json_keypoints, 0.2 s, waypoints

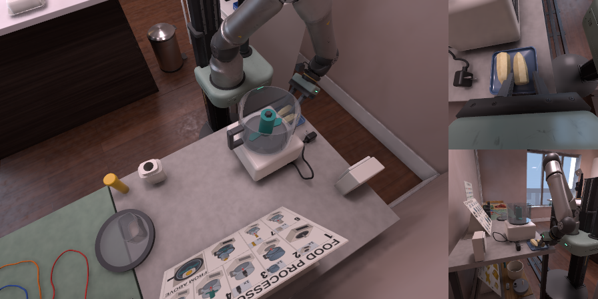R 326 129 28, 12 -68 -73, -99 -2 -14, 39. Base. Camera 735 -347 747, -45 19 -87, 48 88 -6
{"arm": {"points": [311.5, 210.5, 115.0, 354.9, 130.1, 31.8, 296.3, 128.7, 23.6]}, "base": [0.0, 0.0, 0.000]}

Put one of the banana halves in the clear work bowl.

{"arm": {"points": [311.4, 210.4, 115.0, 354.8, 129.9, 31.7, 296.1, 128.6, 23.6]}, "base": [0.0, -0.1, 0.000]}
